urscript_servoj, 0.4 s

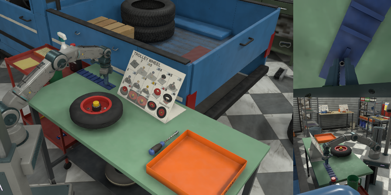R joints 48 56 3 52 -2 72 62, 525 -498 906, 0 0 -100, 95 -30 0, 9. Torso joints 475. Base. Camera -1163 -579 1939, 82 -9 -57, -10 -99 1
servoj([0.8409, 0.9838, 0.0488, 0.9082, -0.0422, 1.2522, 1.0741])
rq_move(234)
set_torso([0.475])
set_base([0.000, 0.000, 0.0000])

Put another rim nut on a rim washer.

servoj([0.8685, 0.8931, 0.0692, 0.8928, -0.0548, 1.3591, 0.9255])
rq_move(255)
set_base([0.000, 0.000, 0.0004])
